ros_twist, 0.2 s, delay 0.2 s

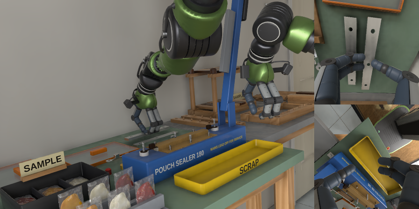R 333 -146 102, 0 0 -100, -87 49 0, 47, tips 0 -32 129, 12 31 131, -12 31 130. L 713 -79 20, 4 1 -100, 100 1 4, 12, tips 0 18 128, 12 -11 130, -12 -11 130. Base. Camera -113 570 292, 75 -64 -17, -66 -75 -9

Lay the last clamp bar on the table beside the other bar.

right_twist: {linear: {x: 0.000, y: 0.000, z: 0.000}, angular: {x: 0.00, y: 0.00, z: 0.00}}
right_gripper: {position: 0.047}
right_thumb: {thumb_x: 0.000, thumb_y: 0.000, thumb_z: 0.000}
right_index: {index_x: 0.000, index_y: 0.000, index_z: 0.000}
right_middle: {middle_x: 0.000, middle_y: 0.000, middle_z: 0.000}
left_twist: {linear: {x: 0.000, y: 0.000, z: 0.000}, angular: {x: 0.00, y: 0.00, z: 0.00}}
left_gripper: {position: 0.000}
left_thumb: {thumb_x: 0.000, thumb_y: 0.000, thumb_z: 0.000}
left_index: {index_x: 0.000, index_y: 0.000, index_z: 0.000}
left_middle: {middle_x: 0.000, middle_y: 0.000, middle_z: 0.000}
cmd_vel: {linear: {x: 0.000, y: 0.000}, angular: {z: 0.00}}
